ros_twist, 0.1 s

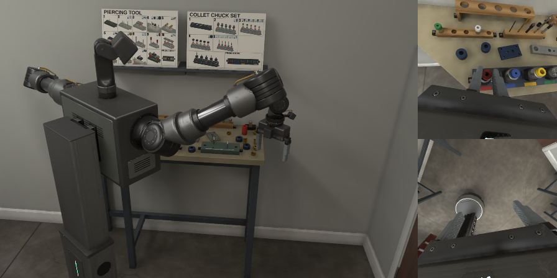R 453 -443 317, 0 0 -100, 0 -100 0, 110. L 400 524 132, 61 26 -75, 39 -92 0, 22. Base. Camera -646 -1126 1032, 65 60 -46, 68 -73 1

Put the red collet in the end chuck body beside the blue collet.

right_twist: {linear: {x: 0.000, y: 0.000, z: 0.000}, angular: {x: 0.00, y: 0.00, z: 0.00}}
right_gripper: {position: 0.110}
left_twist: {linear: {x: 0.003, y: 0.000, z: -0.036}, angular: {x: 0.00, y: 0.00, z: 0.00}}
left_gripper: {position: 0.000}
cmd_vel: {linear: {x: 0.000, y: 0.000}, angular: {z: 0.00}}
